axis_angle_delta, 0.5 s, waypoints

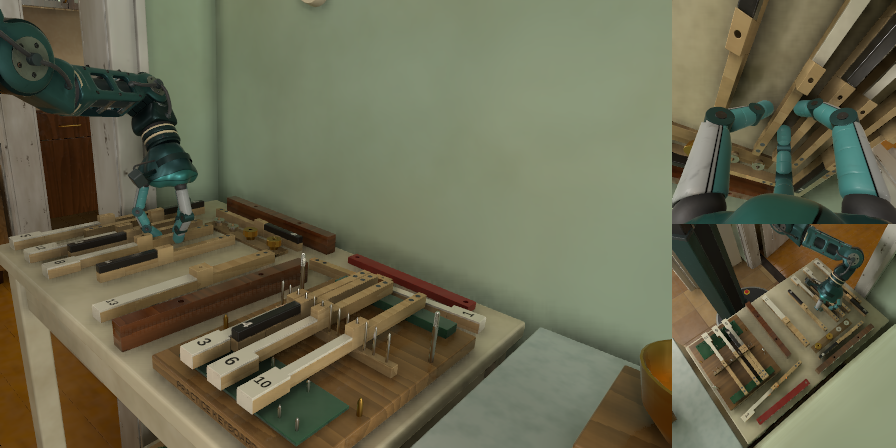R 522 -185 21, 0 0 -100, 62 79 0, 29, tips 0 -23 152, 20 11 152, -20 12 152. Base. Camera -321 -524 358, 94 5 -33, 7 -100 6

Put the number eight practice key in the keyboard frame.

position: -0.4 -0.5 -0.2; rotation: -0.49 -0.86 0.13 0.1; gripper: 3.0; thumb: 0.0 0.0 0.0; index: 0.0 0.0 0.0; middle: 0.0 0.0 0.0
base: 0.0 0.0 0.0
